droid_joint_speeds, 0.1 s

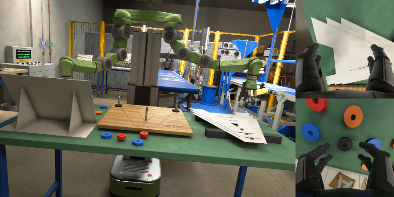R joints 32 5 47 43 140 118 -1, 489 -446 59, 0 0 -100, -34 94 0, 73, tips 18 -45 146, 18 44 146, -18 44 147, -18 -44 147. L joints 60 44 20 35 138 122 -103, 376 711 153, 0 0 -100, 100 -2 0, 126, tips 18 74 147, 18 -74 147, -18 -74 147, -18 74 147. Torso joints 832. Base. Camera 1656 54 402, -98 0 -21, -2 100 8

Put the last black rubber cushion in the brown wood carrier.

[-0.01, 0.05, -0.16, -0.01, 0.09, -0.17, 0.10, 0.45, 0.000, 0.028, 0.000, 0.000, -0.033, 0.000, 0.000, -0.034, -0.001, 0.000, 0.035, -0.004, 0.00, 0.00, 0.00, 0.00, 0.00, 0.00, 0.00, 0.00, 0.000, 0.000, 0.000, 0.000, 0.000, 0.000, 0.000, 0.000, 0.000, 0.000, 0.000, 0.000, 0.000, 0.000, 0.000, 0.00]
